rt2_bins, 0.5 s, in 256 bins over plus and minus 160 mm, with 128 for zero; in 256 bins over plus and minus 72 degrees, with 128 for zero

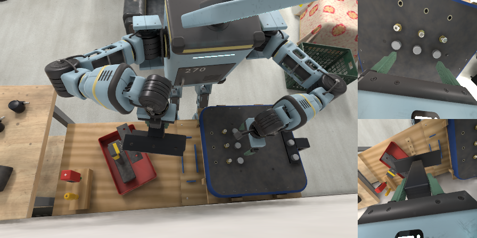R 369 -253 1208, -1 0 -100, 24 97 0, 50. L 434 112 1052, 0 0 -100, -99 11 0, 104. Base. Camera 623 -268 1836, -38 13 -91, 16 98 7

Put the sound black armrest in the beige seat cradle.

0 141 167 136 128 128 188 163 128 128 128 128 128 128 13 128 128 128
